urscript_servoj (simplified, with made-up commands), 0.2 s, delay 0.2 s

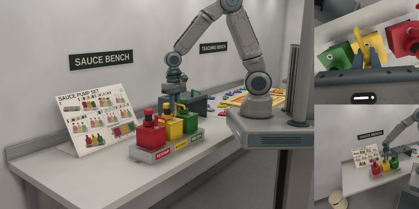R joints 13 17 19 124 -3 42 62, 445 38 204, -4 6 -100, 81 58 0, 16. Torso joints 568. Base. Camera 508 1374 564, 1 -97 -25, -100 -1 -1
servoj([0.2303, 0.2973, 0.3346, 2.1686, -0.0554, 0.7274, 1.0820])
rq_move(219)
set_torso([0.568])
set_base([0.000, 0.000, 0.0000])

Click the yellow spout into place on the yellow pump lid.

servoj([0.2303, 0.3121, 0.3308, 2.1739, -0.0557, 0.7080, 1.0822])
rq_move(255)
set_base([0.000, 0.000, -0.0001])
